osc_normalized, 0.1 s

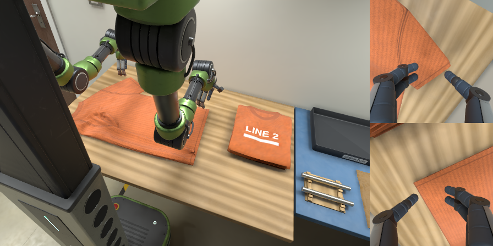R 587 -239 100, -1 0 -100, -96 26 1, 52, tips 0 -35 146, 12 34 147, -12 34 147. L 666 270 98, -1 1 -100, 95 30 0, 52, tips 0 35 146, 12 -34 147, -12 -34 147. Base. Camera -283 -394 843, 67 19 -72, 33 -94 6

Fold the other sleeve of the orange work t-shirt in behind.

[-0.004, 0.000, 0.002, 0.000, 0.000, 0.000, 0.17, 0.000, 0.000, 0.000, 0.000, 0.000, 0.000, 0.000, 0.000, 0.000, -0.004, 0.000, 0.003, 0.000, 0.000, 0.000, 0.18, 0.000, 0.000, 0.000, 0.000, 0.000, 0.000, 0.000, 0.000, 0.000, 0.075, 0.000, 0.001]
